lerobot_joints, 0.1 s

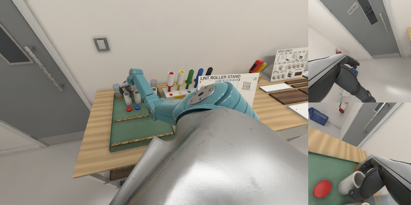R joints 39 18 24 65 21 -75 -36, 568 -460 95, 0 0 -100, 99 10 0, 58, tips 15 10 125, 21 83 125, 4 83 125. L joints 105 56 -50 98 78 -109 35, 458 334 529, 0 0 -100, -100 0 0, 96, tips 15 12 123, 21 -106 124, 4 -106 125. Torso joints 419. Base. Head -58 46. Camera 78 -68 617, 37 -59 -72, -85 -53 0
{"right_j1.pos": 39.2, "right_j2.pos": 18.4, "right_j3.pos": 24.2, "right_j4.pos": 64.9, "right_j5.pos": 20.9, "right_j6.pos": -74.7, "right_j7.pos": -36.3, "right_grip.pos": 60, "right_thumb_x.pos": 15.4, "right_thumb_y.pos": 10.2, "right_thumb_z.pos": 124.5, "right_index_x.pos": 21.1, "right_index_y.pos": 82.8, "right_index_z.pos": 125.5, "right_middle_x.pos": 4.4, "right_middle_y.pos": 83.2, "right_middle_z.pos": 125.2, "left_j1.pos": 104.5, "left_j2.pos": 55.8, "left_j3.pos": -50.2, "left_j4.pos": 97.7, "left_j5.pos": 77.8, "left_j6.pos": -109.4, "left_j7.pos": 34.9, "left_grip.pos": 100, "left_thumb_x.pos": 15.1, "left_thumb_y.pos": 12.0, "left_thumb_z.pos": 123.1, "left_index_x.pos": 21.2, "left_index_y.pos": -105.7, "left_index_z.pos": 124.2, "left_middle_x.pos": 4.1, "left_middle_y.pos": -106.2, "left_middle_z.pos": 125.3, "t1.pos": 419.0, "forward.pos": 0.0, "left.pos": 0.0, "turn_left.pos": 0.0, "pan.pos": -58.1, "tilt.pos": 45.8}

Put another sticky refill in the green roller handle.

{"right_j1.pos": 39.3, "right_j2.pos": 18.4, "right_j3.pos": 24.2, "right_j4.pos": 65.0, "right_j5.pos": 20.9, "right_j6.pos": -74.8, "right_j7.pos": -36.3, "right_grip.pos": 41, "right_thumb_x.pos": 15.4, "right_thumb_y.pos": 17.5, "right_thumb_z.pos": 124.5, "right_index_x.pos": 21.1, "right_index_y.pos": 75.0, "right_index_z.pos": 125.5, "right_middle_x.pos": 4.4, "right_middle_y.pos": 74.4, "right_middle_z.pos": 125.2, "left_j1.pos": 104.5, "left_j2.pos": 55.9, "left_j3.pos": -50.2, "left_j4.pos": 97.7, "left_j5.pos": 77.8, "left_j6.pos": -109.4, "left_j7.pos": 34.8, "left_grip.pos": 100, "left_thumb_x.pos": 15.1, "left_thumb_y.pos": 12.0, "left_thumb_z.pos": 123.1, "left_index_x.pos": 21.2, "left_index_y.pos": -105.7, "left_index_z.pos": 124.2, "left_middle_x.pos": 4.1, "left_middle_y.pos": -106.2, "left_middle_z.pos": 125.3, "t1.pos": 419.1, "forward.pos": -0.1, "left.pos": -0.1, "turn_left.pos": 0.0, "pan.pos": -58.1, "tilt.pos": 45.8}
